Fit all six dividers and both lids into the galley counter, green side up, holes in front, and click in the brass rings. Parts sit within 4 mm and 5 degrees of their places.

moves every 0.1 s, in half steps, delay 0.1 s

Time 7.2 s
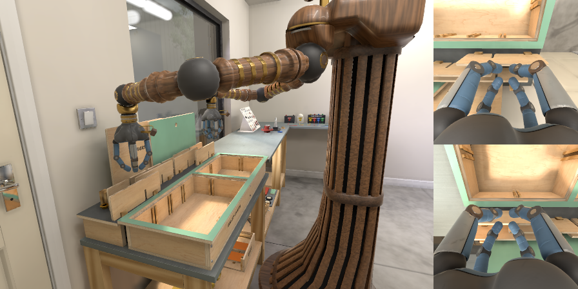C513 R492569630500600500408500460027t500476679i524500679m500523678r476500679e584507680 L415570479500600500540500408027t500524678i524500679m500477678r477500678e491490407

hold
R482512512 L482510512
R460526526 L460524526
R446536534 L444534538
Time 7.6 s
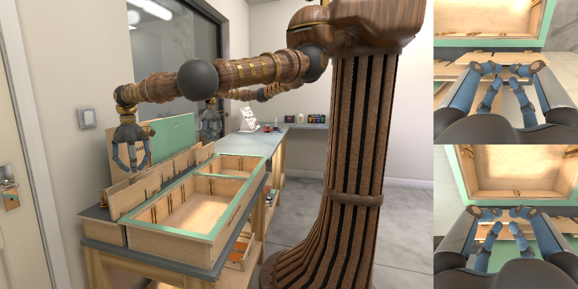C513 R487572633500600500408500460027t500476679i524500679m500523678r476500679e581507678 L411572481501600500540500408027t500524678i524500679m500477678r477500678e488492411

R444538536 L440536538e463516576
R458536528 L454534530e474512562
R474530518 L474528518
R492514508 L490514506
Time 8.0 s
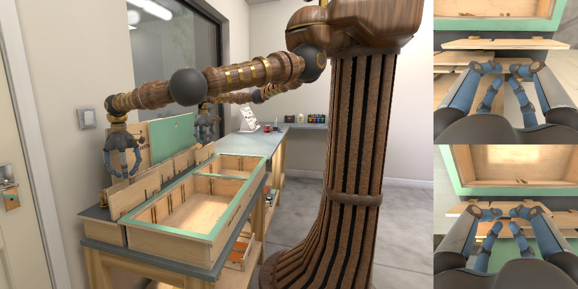C513 R477580639501600499408501460027t500476679i524500679m500523678r476500679e575510675 L400580488501600500540499408027t500524678i524500679m500477678r477500678e482495423

R500502502 L500502500
hold
hold
hold
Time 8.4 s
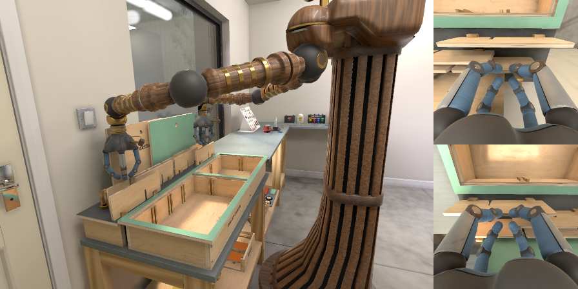C513 R477581639500600500408500460027t500476679i524500679m500523678r476500679e575510675 L400581488500600500540500408027t500524678i524500679m500477678r477500678e482496424

hold
hold
R506510506 L500514500502502502500
R510522514500502500500e502508498 L498530500
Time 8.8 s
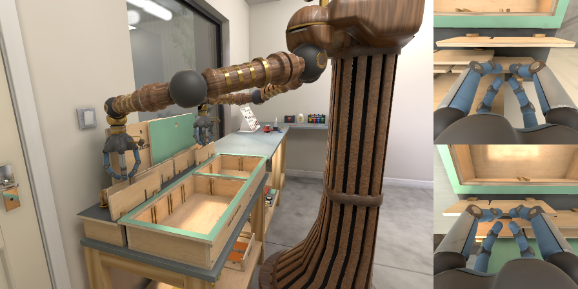C513 R477582640500600500408500460027t500476679i524500679m500523678r476500679e576510675 L400582488500600500539500408027t500524678i524500679m500477678r477500678e482497424

R508528512e502508498 L498538500
R504526506 L500534500t500498500i497500500m500502500r502500500
R502526500 L502520500t500496500i495500500m500504500r504500500
R502524500 Lt500496500i495500500
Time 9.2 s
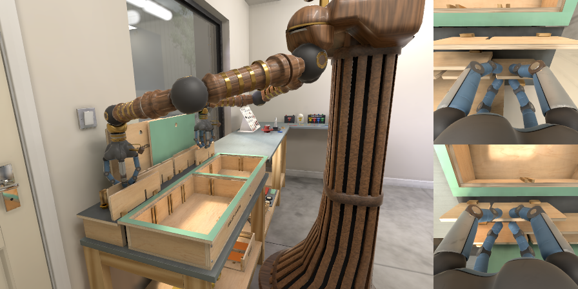C513 R477588641500600500408500461027t500476679i524500679m500523678r476500679e577513674 L399589488500600501539501408024t500522679i522500679m500478679r478500679e483501425

R504514500 Lt500496500i495500500m500504500r504500500
Lt500499500i499500499m500501500r501500500
Lt500489494i483500490m500516491r516500491
Rt500502500i497500500m500498500r503500500 Lt500481488i471500480m500528481r528500481
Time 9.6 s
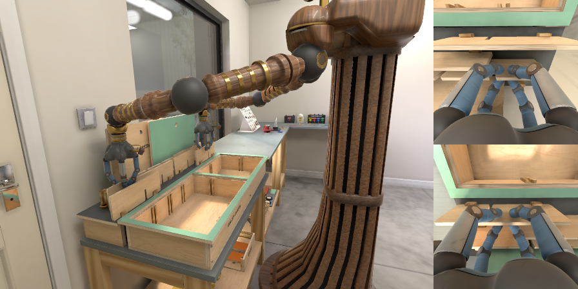C513 R478590641500600500408500461027t500476679i524500679m500523678r476500679e577514674 L399589488500600501539501408016t500518678i517501678m499482678r482500678e483501425

Rt500505500i494500500m500496500r505500500 Lt500478486i468499478m501532478r531501478
Rr505500500 Li473496481m504528480r528504480
Rt500505500i495500499m500495500r505500500 Lt500478485i472494479m505531477r531505477
Rt500503498i494500497m500495498r506500497 Lt500476482i468494475m505535473r535505473
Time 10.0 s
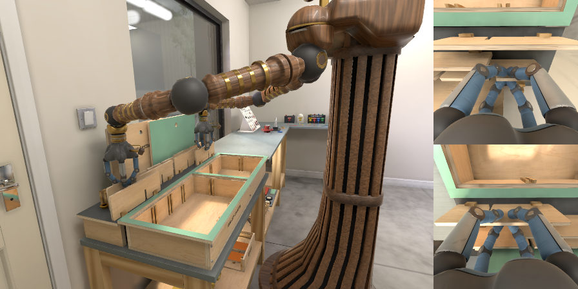C513 R478590641500600500408500461019t500481679i519500679m500519679r481500679e577514674 L399589488500600501539501408009t500515676i511504674m497486675r486497675e483501425

Rt500514491i477500486m500479487r522500486 L504496500500502500500t500474480i466494472m505537470r537505470
Rt500524483i463501472m500465473r536500472 Lr537506470
Rt500527481i461502469m502462470r538498469 Li466493473
Rt500526481i465505471m504463470r538495469 Lm506537470r537507470
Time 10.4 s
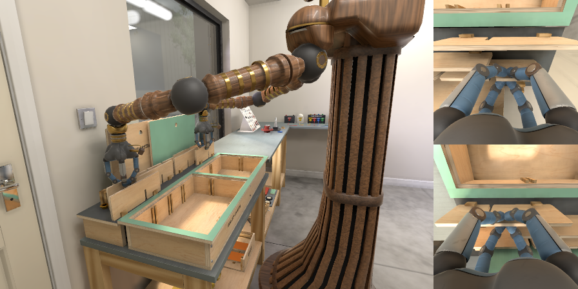C513 R478590641500600500408500461009t500485676i511496675m497514675r486503675e577514674 L399589488500600500539500408008t500514675i511504674m497487675r486497675e483501425

Ri465506471
Rt500526481r537494469 Lt499474481i467492473r537508470
Ri465507471m505463470
Lt499474481i467491473m507537470r537509470
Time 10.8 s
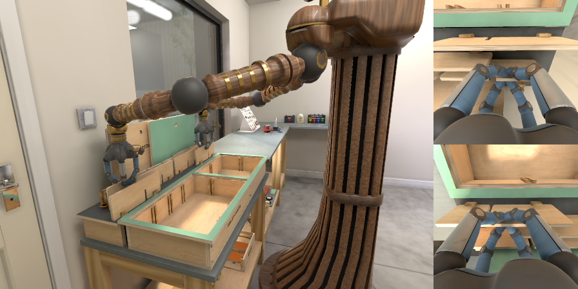C513 R478590641500600500408500461008t500486675i511496675m497513675r487503675e577514674 L399589488500600501539501408008t500514676i511504674m497487675r486497675e483501425

Ri466508471r537492469
L498496490t499474481i467490473
L490498472
Rt499526481i466509471m506463469r537491469 L484498458t499474480i467489472m508537469r537510469
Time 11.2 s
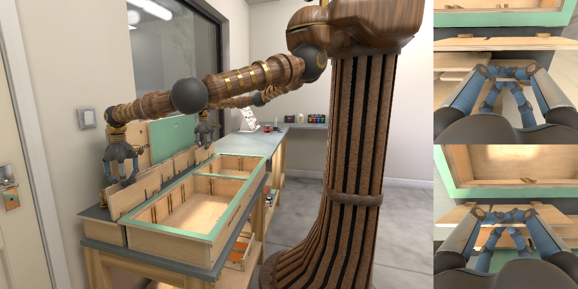C513 R478590641500600500408500461008t500486675i511496675m497513675r487503675e577514674 L398589485500600500539500408008t500514676i511504674m497487675r486497675e483501425

L482498454e500496500
L482496454t499474480i467488472r537511469
Rt499526481i466511471r537490469 L482496454
L484496456t499474480r537512469
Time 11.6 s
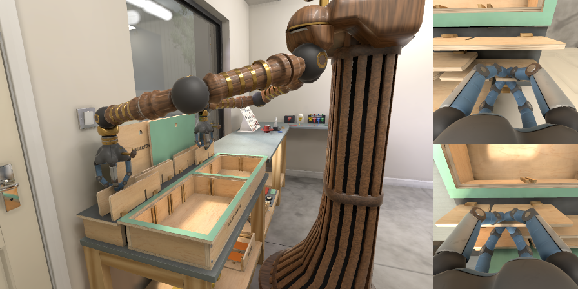C513 R478590641500600500408500461008t500486675i511496675m497513675r487503675e577514674 L394590475500600501539500408008t500514675i511504674m497487675r486497675e484500423

Rt499526481m507463469r537489469 L484496456t499474480i467487473m509537469
L488498466t499486491i482496488m504520487r520504487
Rt499526481i466512471r537488469 L496498484t500499500i499500500m500501500r501500500
Lt500501500i501500500m500499500r499500500
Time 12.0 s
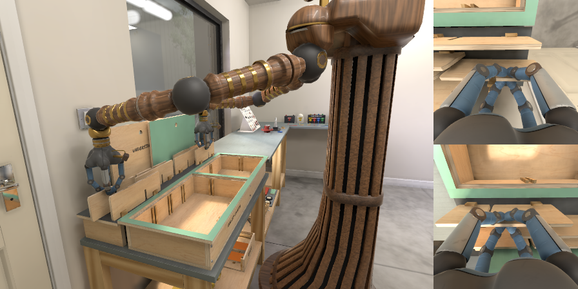C513 R478590641500600500408500461008t500486675i511496675m497513675r487503675e577514674 L391590468500600501539501408010t500515676i511504675m497486676r486497676e484500422

Lt500501500i501500500m500499500r499500500
Rt499526480i466514471m508463469r537486468 Lt500501499i502499499m501499499r499501499
Rt499526481r537486469 Lt500502499i502499499m501498499r499501499
Rt499526481 Lt500507501i510498502m502492501r493502501
Rt499526481i466515472r537485469 Lt500510502i514496503m503489502r490503502
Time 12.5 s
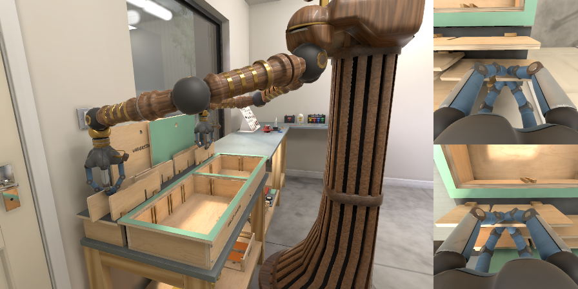C513 R478590641500600500408500461008t500486675i511496675m497513675r487503675e577514674 L391590468500600501538501408016t500518676i514504674m497483676r483497676e484500422

Rt498526481m509463469 Li512497504m503491503r491503503
Rt498526480i466516471r537484468 Lt500504501i506498502
Rt498526480 Lm501499501
Rt498526480 Lt500500501
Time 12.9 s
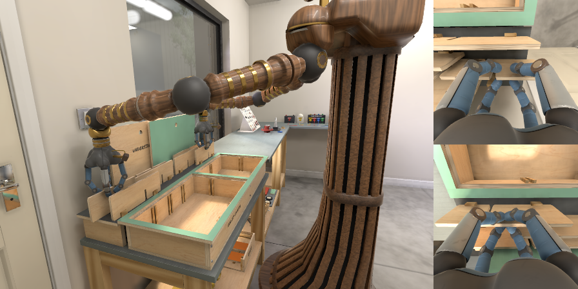C513 R478590641500600500408500461008t500486675i511496675m497513675r487503675e577514674 L391589468500600501538501408035t500527678i527501678m500473678r473500678e484500422

Rt498526480i466517471r537483468
Rt498526480
Rt498526480i466518471m510463468r537482468 Li500500501
Rt498526480
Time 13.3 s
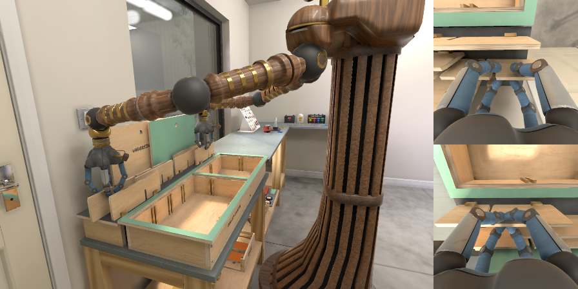C513 R478590641500600500408500461008t500486675i511497675m497513675r487503675e577514674 L391590468500600501538501408035t500527679i527500678m500473679r473500679e484500422

Rt498526480r537481468
Rt498526480i466519471
Rt498526480
Rt498527480i466520471m511463468r537480467
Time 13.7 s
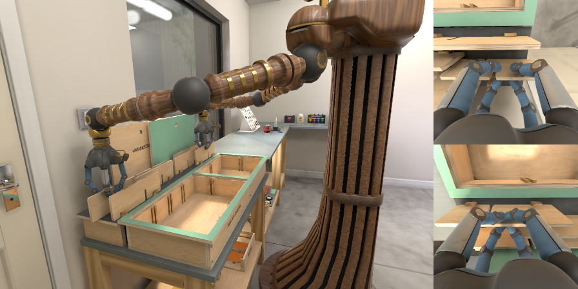C513 R478590641500600500408500461008t500486675i511497675m497513675r487503675e577514674 L391590468500600501538501408035t500527679i527500679m500473679r473500679e484500422

Rt498527480
Rt498527480
Rt498527480i466521471r537479467
Rt497527480
Rt497527480m512463468r537478467
Rt497527480i466522471 L508498512
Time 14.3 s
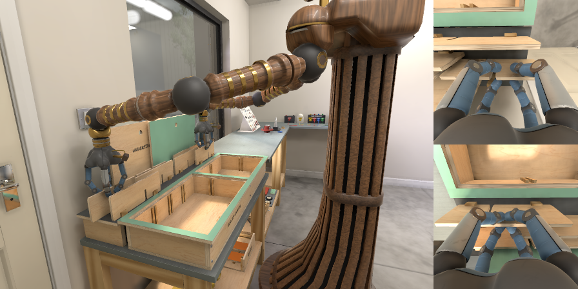C513 R478590641500600500408500461008t500486675i511497675m497513675r487503675e577514674 L391590468500600501538501408035t500527679i527500679m500473679r473500679e484500422

Rt497527480 L518498536e494500516
Rt497527480i466523470 L526498554e490498520
Rt497527480 L530498562e488498524
Rt497527480m513462468 L530498560e490502524
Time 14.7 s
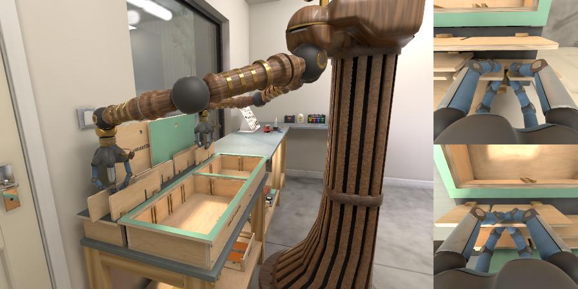C513 R478590641500600500408500461008t500486675i511497675m497514675r487503675e577514674 L395590478500600500538500408035t500527679i527500679m500473679r473500679e483500423

Rt497527480 L528498558e490510528
Rt497527480 L524500546e490508526
Rt497527480 L514500524e492506520
Rt497527480m513462467
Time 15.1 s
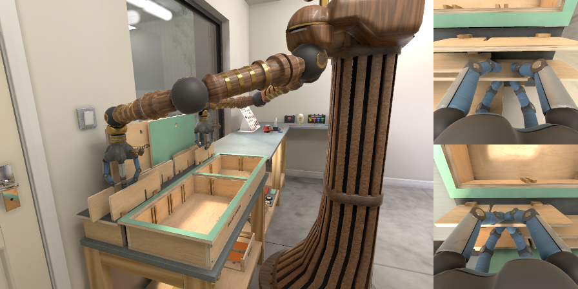C513 R478590641500600500408500461008t500486675i511497675m498514675r487503675e577514674 L399590488500600500538500408035t500527679i527500679m500473679r473500679e483500425

Rt497527480
Rt497527480m514462467 Lt500495500i494500500m500504501r504500501
Rt497527480 Lt500489500m500510501r510500501
Rt497527480 Lt500494500i494500500m500507500r507500500
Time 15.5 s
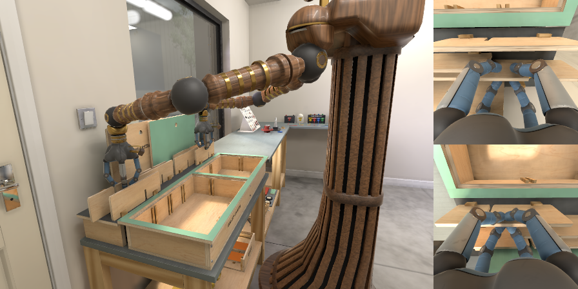C513 R478590641500600500408500461008t500486675i511497675m498514675r487503675e577514674 L399590488500600500538500408027t500523679i523500679m500476680r476500680e483501425

Rt497527480 Lt500494499i494500499m500507499r507500499
Rt497527480 Lt500493496i488500494m500511494r511500494
Rt497527480 Lt500483490i475500485m500524485r525500485
Rt496527480m515462467 Lt500475483i466499475m501535474r535501474
